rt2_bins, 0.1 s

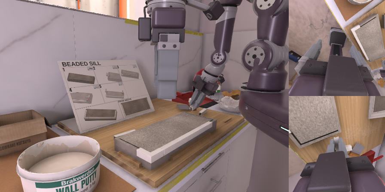R 216 -389 99, 32 -23 -92, 63 -68 39, 15. L 405 83 257, 0 0 -100, 0 -100 0, 94. Base. Camera 440 421 312, 0 -98 -22, -100 0 1

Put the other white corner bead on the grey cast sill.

0 125 142 127 137 119 134 254 128 128 128 128 128 128 0 128 128 128
